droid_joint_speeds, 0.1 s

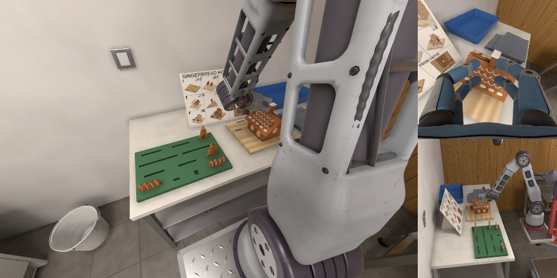R joints 9 14 136 80 -51 44, 718 -265 213, 31 -83 -47, -88 -43 18, 26, tips 19 -21 146, 18 21 147, -18 21 146, -18 -21 147. Torso joints 406. Base. Camera 290 159 531, 67 -27 -69, -38 -93 0

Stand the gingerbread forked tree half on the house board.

[0.04, -0.26, 0.17, -0.13, 0.47, -0.52, 0.79, 0.000, 0.000, 0.000, 0.000, 0.000, 0.000, 0.000, 0.000, 0.000, 0.000, 0.000, 0.000, 0.000, 0.000, 0.000, 0.00]
